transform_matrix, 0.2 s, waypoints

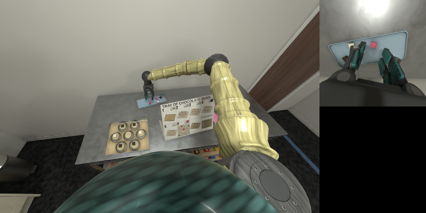R 836 -184 904, 2 -1 -100, 47 88 0, 46. Base. Head -20 50. Camera 123 -28 1626, 60 -22 -77, -34 -94 0
matrix: -0.883 0.469 0.015 0.836 0.469 0.883 -0.014 -0.184 -0.020 -0.005 -1.000 0.904; gripper: 0.046
base: 0.000 0.000 0.000
head: -0.349 0.873

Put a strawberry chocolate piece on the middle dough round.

matrix: -0.906 0.422 0.005 0.847 0.422 0.907 0.000 -0.189 -0.005 0.002 -1.000 0.882
head: -0.347 0.872
